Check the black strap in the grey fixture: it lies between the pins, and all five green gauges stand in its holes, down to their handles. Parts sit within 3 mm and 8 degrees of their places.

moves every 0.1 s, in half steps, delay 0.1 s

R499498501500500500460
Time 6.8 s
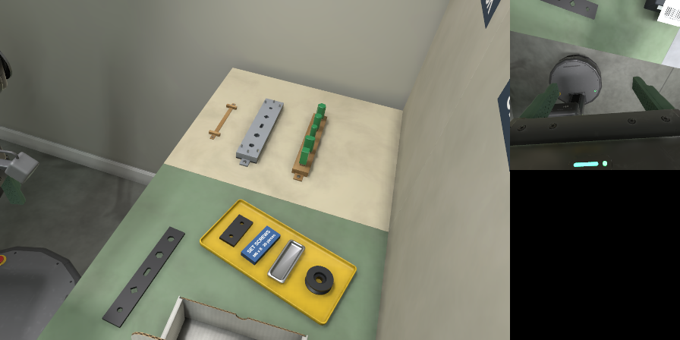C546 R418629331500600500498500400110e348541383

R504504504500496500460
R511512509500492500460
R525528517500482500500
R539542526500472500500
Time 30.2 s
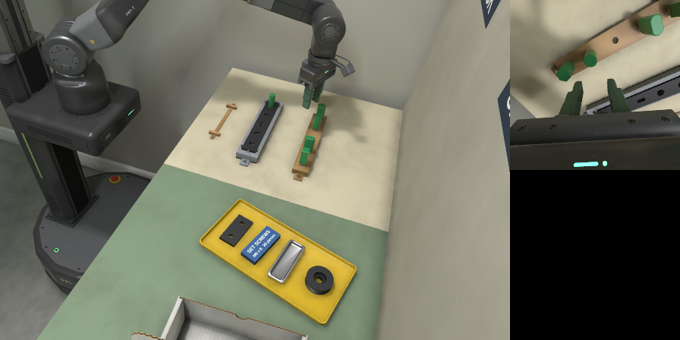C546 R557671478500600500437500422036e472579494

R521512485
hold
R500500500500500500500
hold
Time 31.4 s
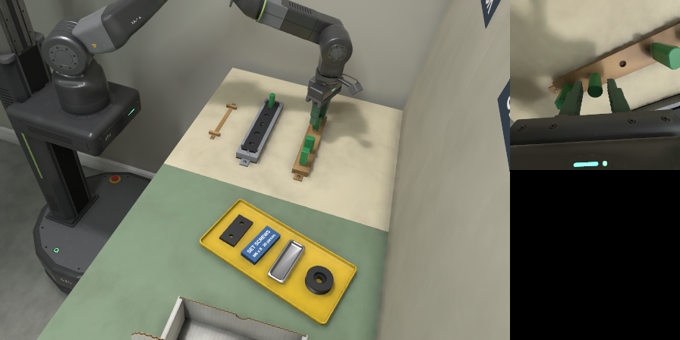C546 R560682476500600500438500422036e477585493

R499504499
hold
hold
hold
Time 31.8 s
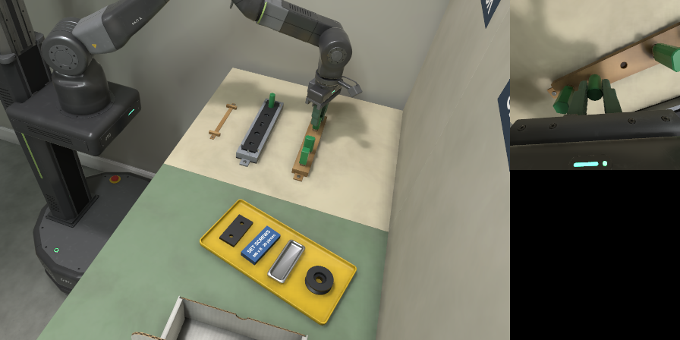C546 R560683476500600500438500422020e477586493

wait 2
R497484500
R493468498
R479448490
R461442480
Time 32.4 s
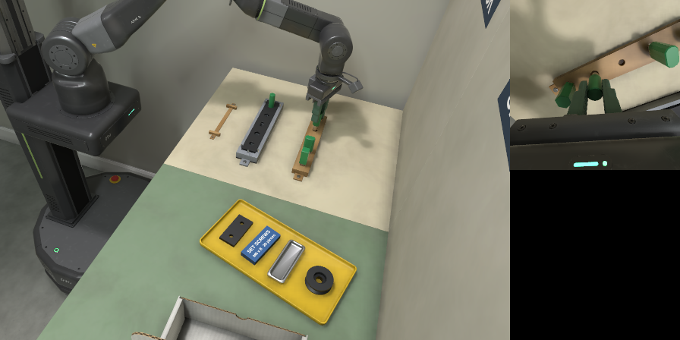C546 R557675475500600500438500422020e474582493

R435458468
R414486458
R406498452
R404498454
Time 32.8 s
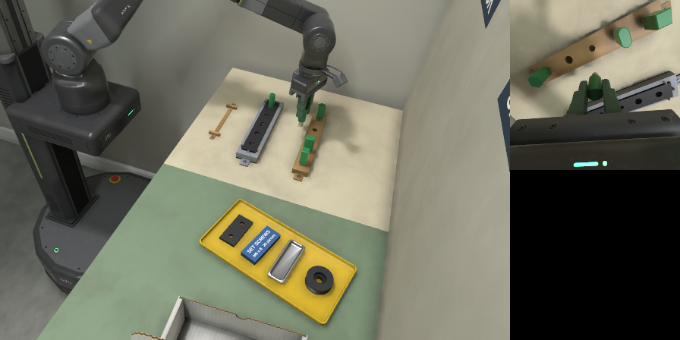C546 R542672467500600500438500422020e463569489

R404498454
R406498455
R410500456
R417504461
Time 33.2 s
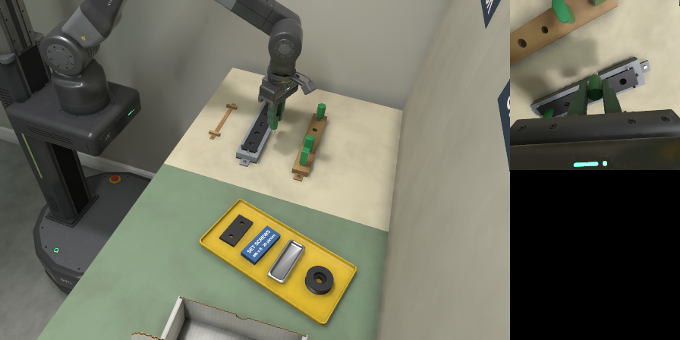C546 R522672458500600500438500422020e452560485

R437510470
R459510481
R482506493
hold
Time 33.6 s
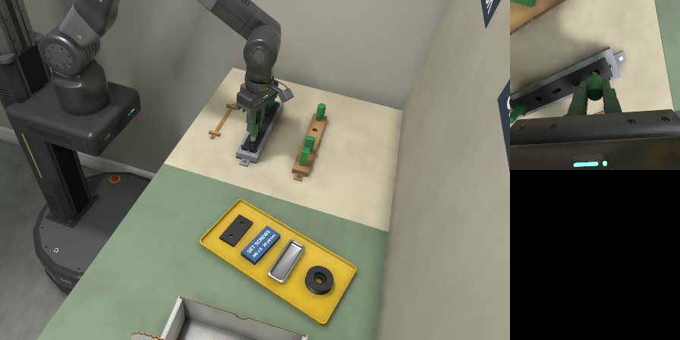C546 R513674453500600500438500422020e447557482

hold
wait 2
R497506500
R497514500
R499516501
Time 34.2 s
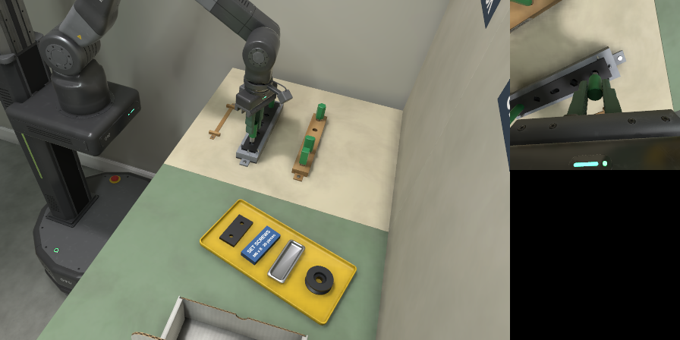C546 R513676453500600500438500422020e448558482

R499514501
R497516500
R497518500
R497520500
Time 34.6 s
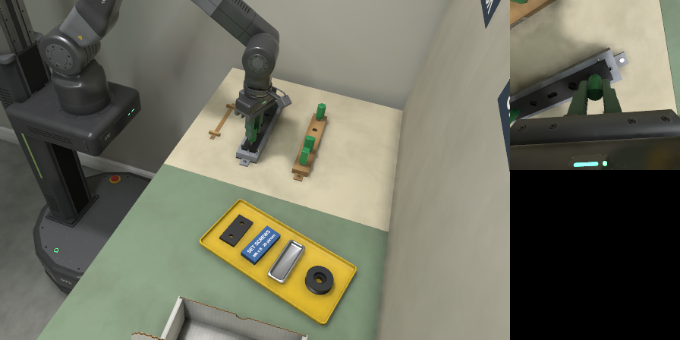C546 R513680453500600500438500422020e450559482

R499518501
hold
R499502499
R499500499
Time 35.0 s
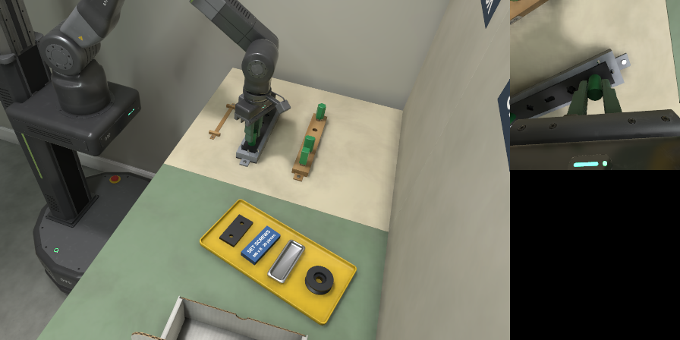C546 R513682453500600500438500422020e452560482

hold
R499500501499500499510
hold
R497500500500500500500
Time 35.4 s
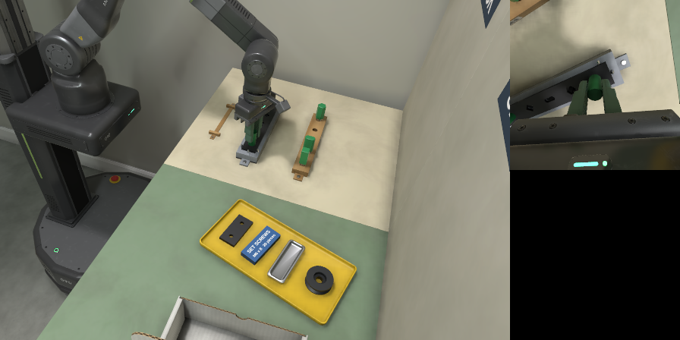C546 R513682453500600500438500422020e451560482

hold
R499496499
R499484501
R500468500
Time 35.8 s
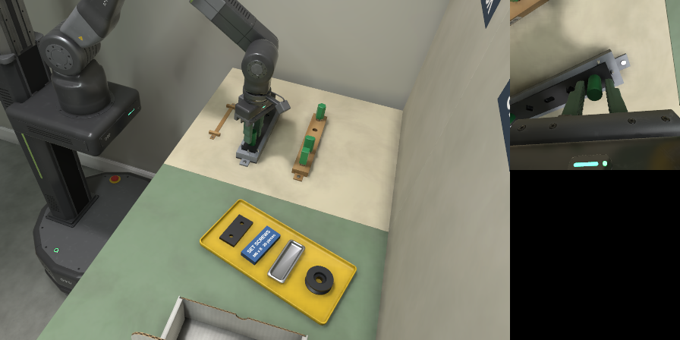C546 R513681453500600500438500422030e451560482

R510446496500498500500
R523434489500492500504
R551454478500482500500
R580480467500472500500
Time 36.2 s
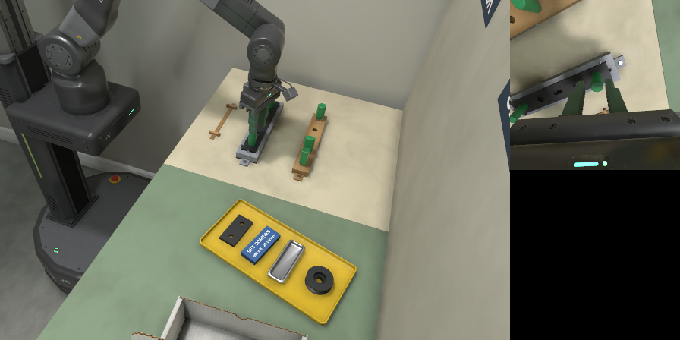C546 R519670451500600500443500418030e449559481

R594496462500468500500
R594498462500468500500
R587502463500472500500
R580510467499478499500
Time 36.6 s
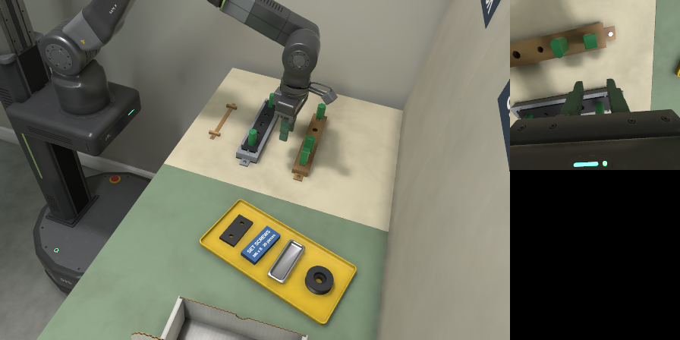C546 R541670441499600500465500406034e463571477

R557514475499486499500
R534516486
R514508495
hold
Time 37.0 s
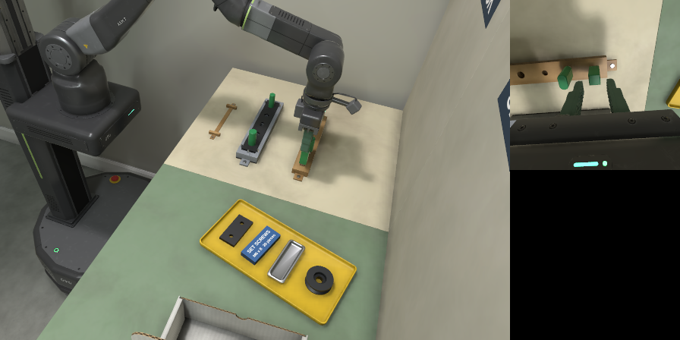C546 R548673439499600500469500405034e470579474

R497498500
hold
R497500500
R499510501
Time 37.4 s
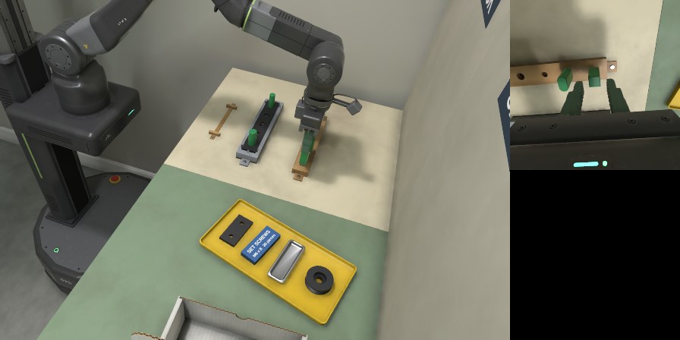C546 R548673438500600500469500405034e470579474

R499520501
R499532501
R497536500
R497530500
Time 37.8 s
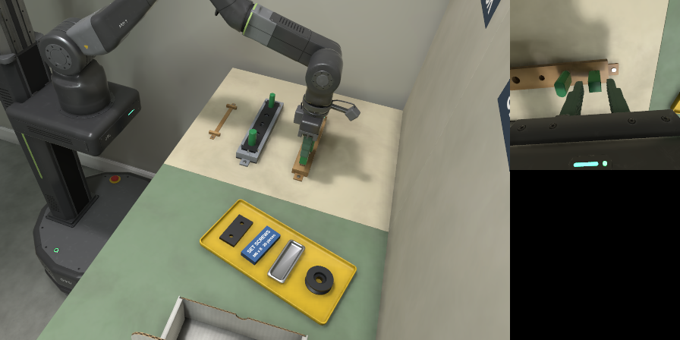C546 R548679439500600500469500405034e471581474

R497520500501500499466
R499510501
R499504501
hold
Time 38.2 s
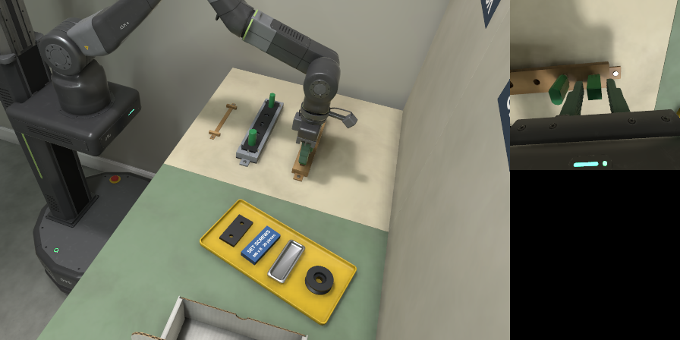C546 R548682439500600500469500405018e472582474

hold
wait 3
R497482500
R496464501500502500500
R486446511500508500500
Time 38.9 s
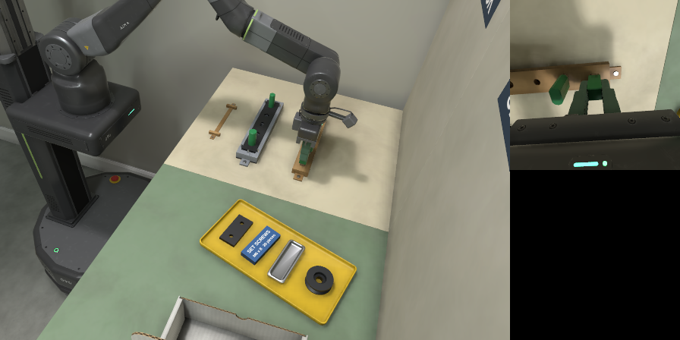C546 R548679439500600500468500405018e471581474

R471444525500516500500
R458462546500526500500
R453486563500536500500
R461498574500540500500
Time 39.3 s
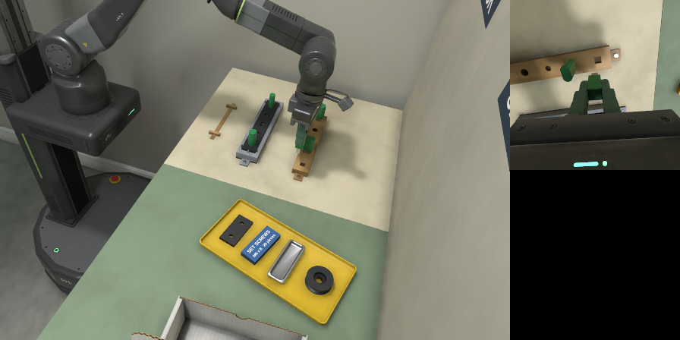C546 R541672446500600500455500411018e463571479

R471498582500540500500
R476498585500538500500
R478498586500538500500
R478498586501540501500
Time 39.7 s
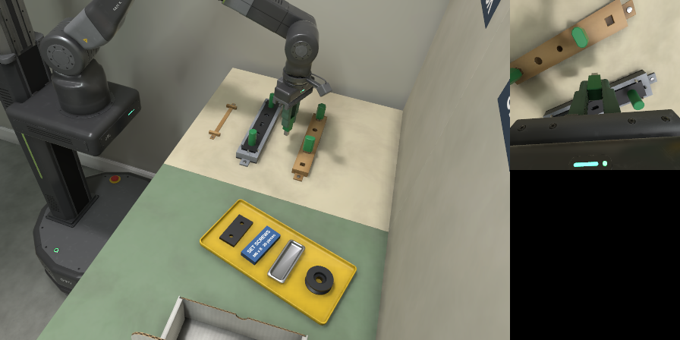C546 R536672463500600499431500428018e459565488

R476498585501540501500
R465500576500536500500
R453502563501532499500
R454508545501520499500
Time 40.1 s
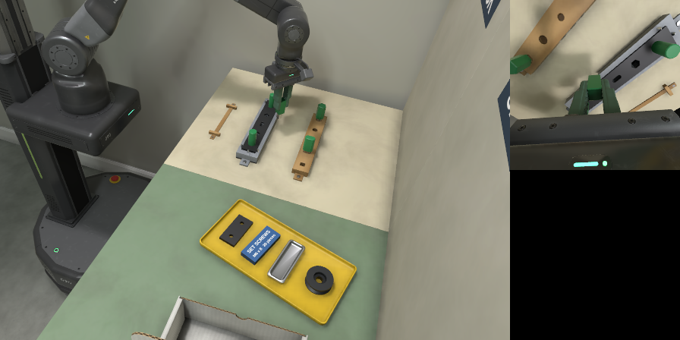C546 R528672482500600500412500452018e453560496

R466510528
R481508515
hold
hold
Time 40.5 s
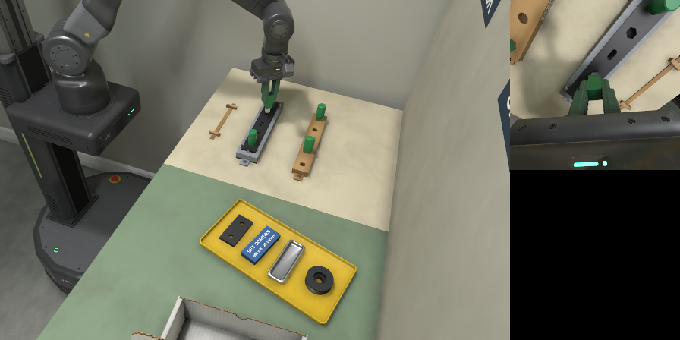C546 R524674486500600500411500455018e451559498

hold
R497506497
R499514499
R499516499
R497514500
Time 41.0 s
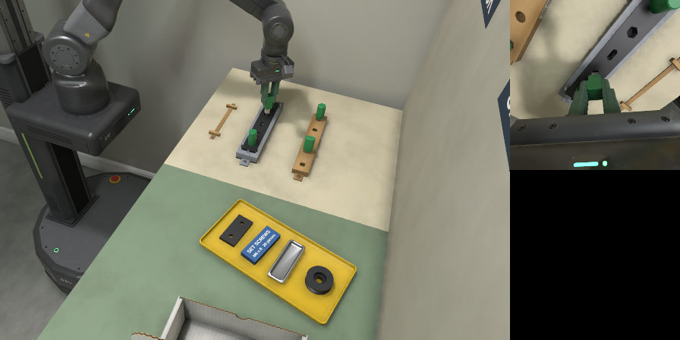C546 R524676486500600500411500455018e452560498

R497516500
R497518500
R499518499
R499516499
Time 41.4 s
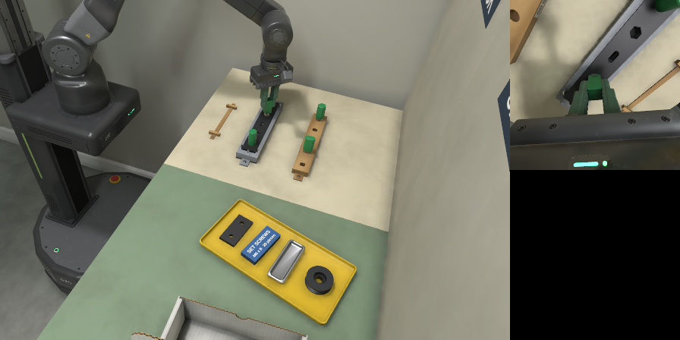C546 R524681486500600500411500455018e454561498

R497510500
R497502500
hold
hold
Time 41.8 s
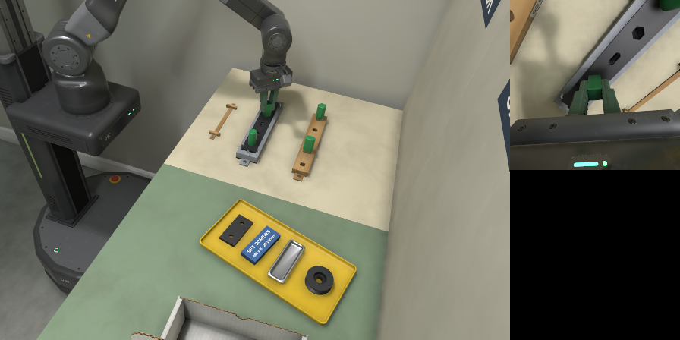C546 R524682486500600500411500455018e455562498

R499500499500500500510
hold
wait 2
R497498500
hold
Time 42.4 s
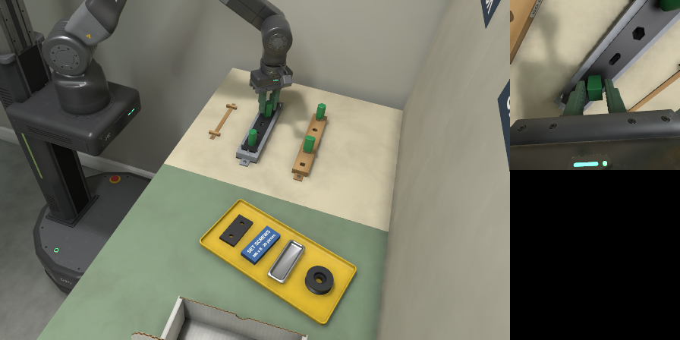C546 R524682486500600500411500455028e455562498

R497488500
R499474499
R506454500500496500500
R518438502500490500500
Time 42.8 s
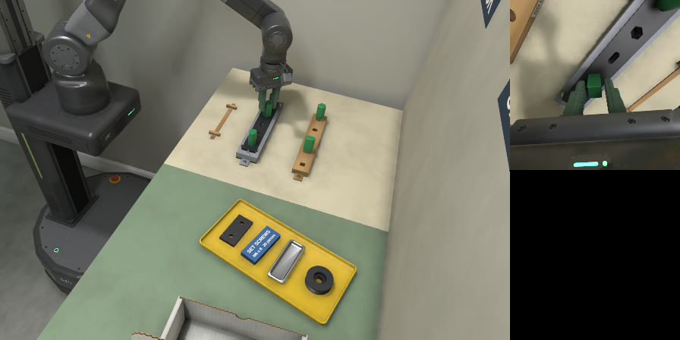C546 R524679486500600500411500454028e453560498

R538446502500482500509
R559472504500470500500
R572492502500464500500
R576498504500462500500
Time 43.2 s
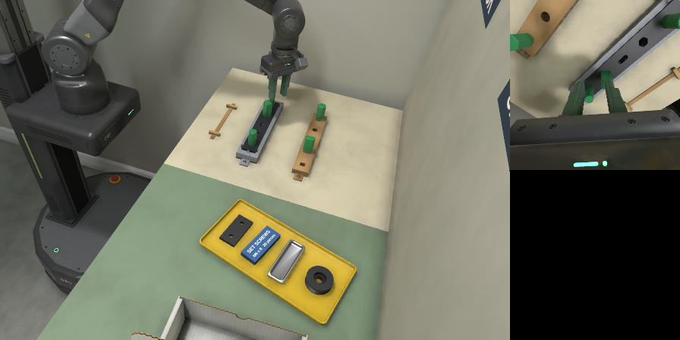C546 R536670487500600500422500437037e457564498

R576496504500462500500
R575496505500460500500
R576500504501462499500
R578506502501466499500
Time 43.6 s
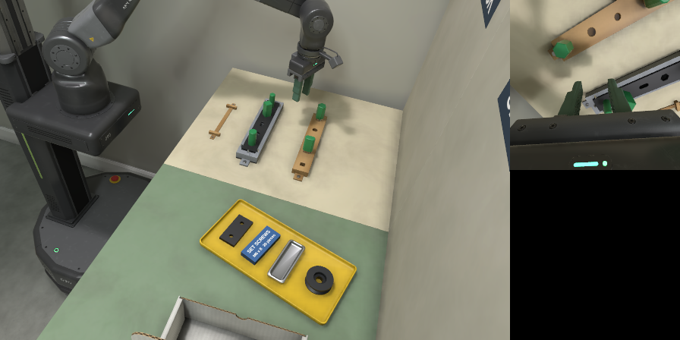C546 R551669487499600500441500419037e468575499

R566526502499476499500
R544550502499488499500
R521556502
R507544499
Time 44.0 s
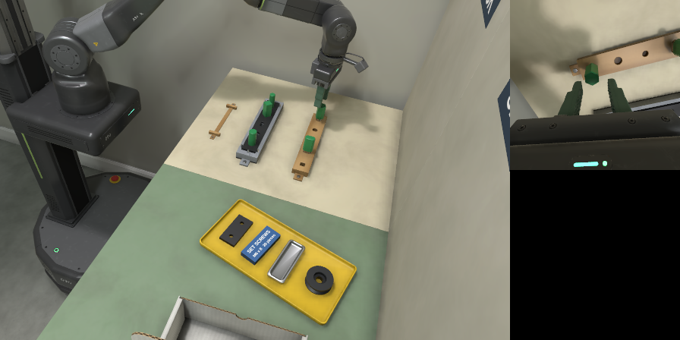C546 R563677488499600500453499412037e478587499

R499526499501502499463
R497512500
R499502499500500500500
hold
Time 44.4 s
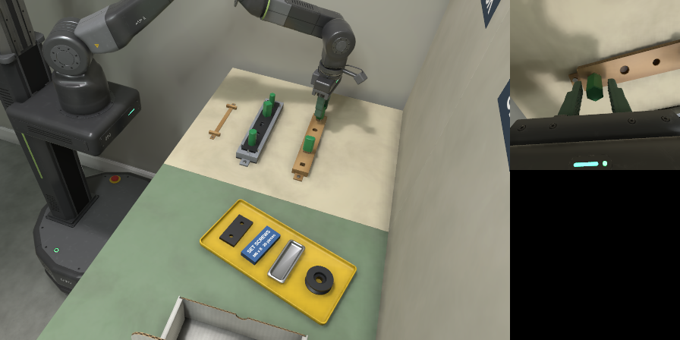C546 R564683488500600500453500412025e479589499

R497498500
hold
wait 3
R499484499
R494466497
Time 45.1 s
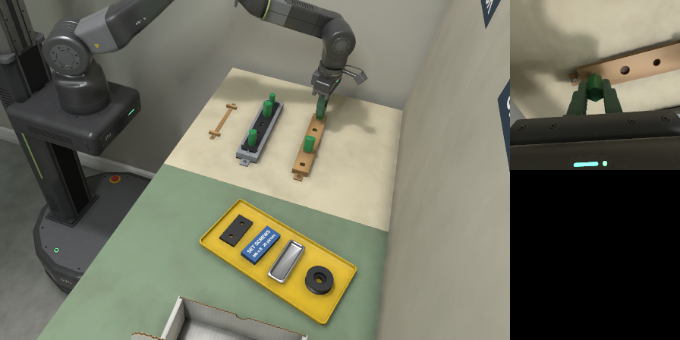C546 R564682488500600500453500412021e479588499

R478448488500504500500
R456442478500510500500
R433458465500516500500
R416484457500520500500
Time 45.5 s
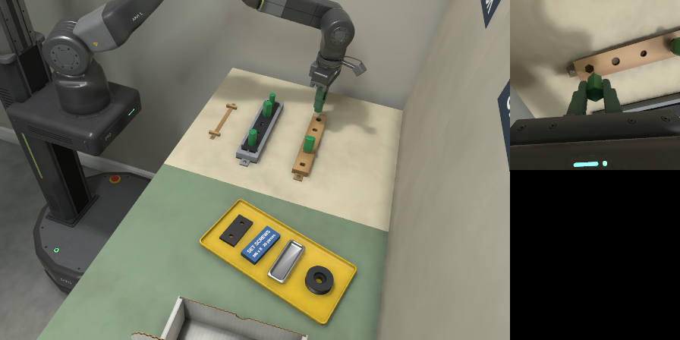C546 R558672485500600500449500414021e471578497

R406498452500522500500
R404498451500522500500
R404498451500522500500
R404498451500522500500
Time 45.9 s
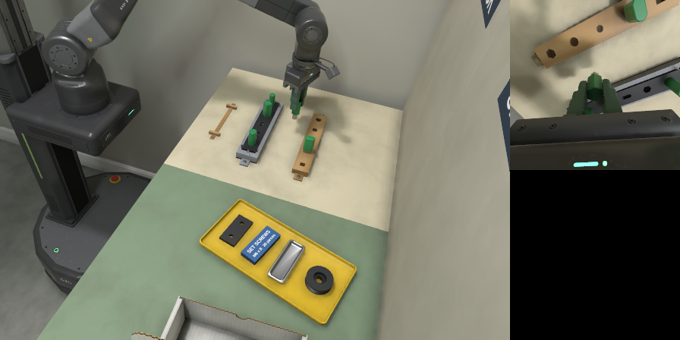C546 R538672475500600500435500424021e459565492

R407500454500520500500
R416504457499516501500
R438508468499510501500
R459510481
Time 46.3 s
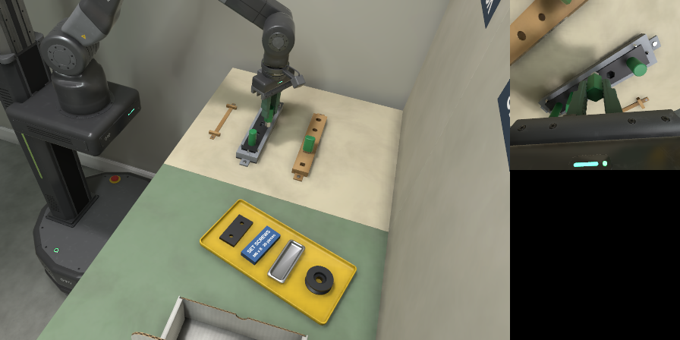C546 R520673466500600500426500433021e449558488

R480506491
hold
hold
hold
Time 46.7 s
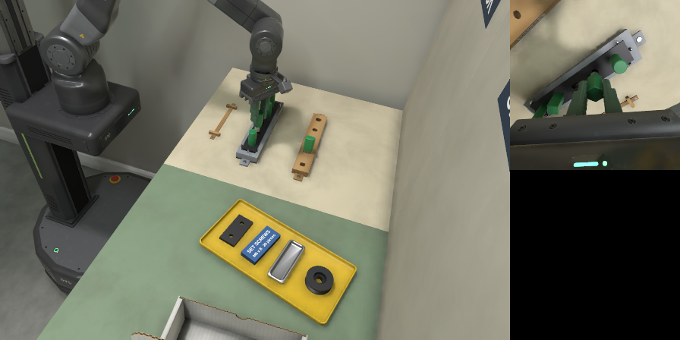C546 R517674464500600500425500434021e448557488

hold
R497506500
R497512500
R499516501
R499514501
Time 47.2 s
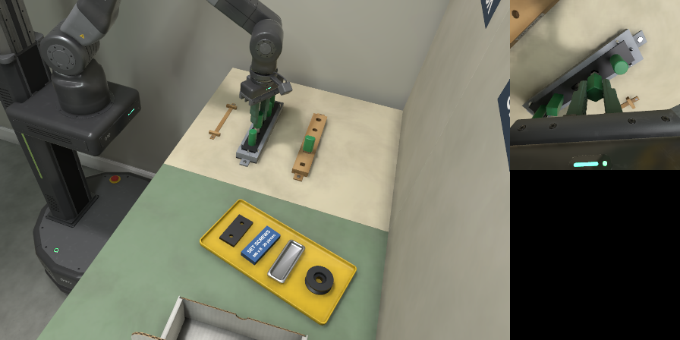C546 R517676464500600500425500434021e450558488

R497516500
R497518500
R497520500
R497518500
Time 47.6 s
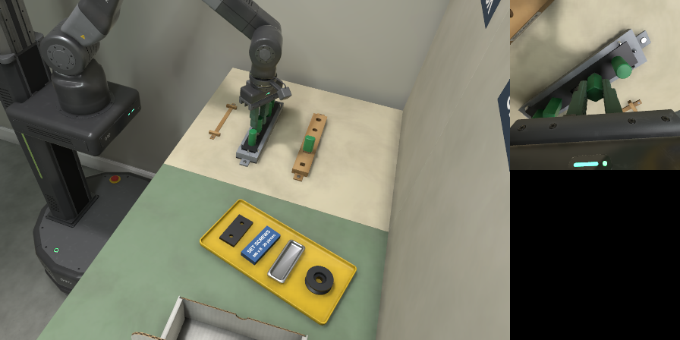C546 R517680464500600500425500434021e452560487

R497510500
hold
hold
R497500500501500501510
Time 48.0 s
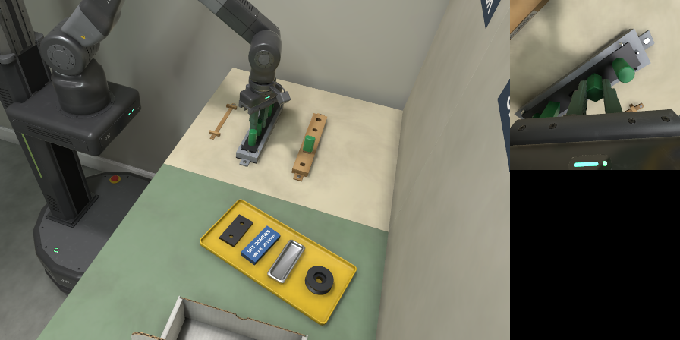C546 R517682464500600500425500433021e452560487

hold
hold
hold
R500498500
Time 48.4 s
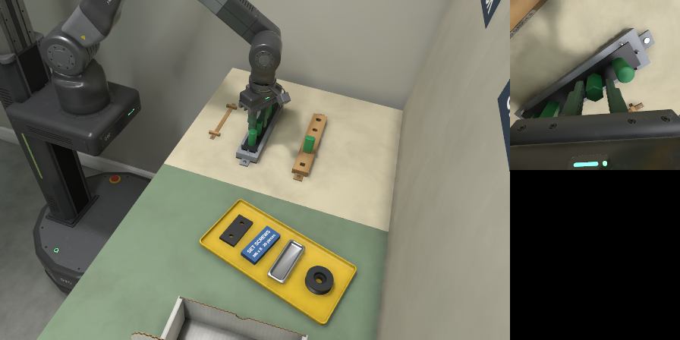C546 R516682464500600500425500434031e453560487

hold
R499490501
R497478500
R503458497499498499500
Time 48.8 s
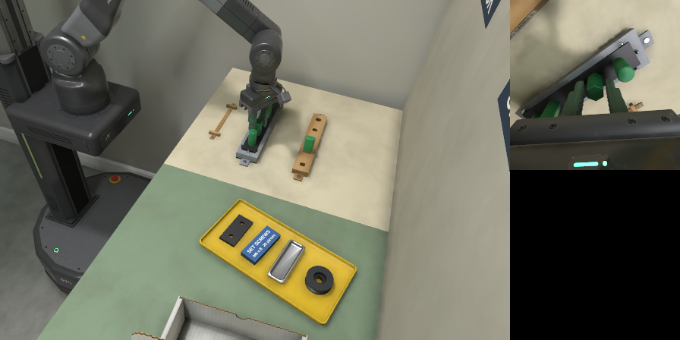C546 R517680464500600500425500434031e452560487

R511440494500494500500
R528444489500486500500
R550468482500476500500
R565488475500468500500
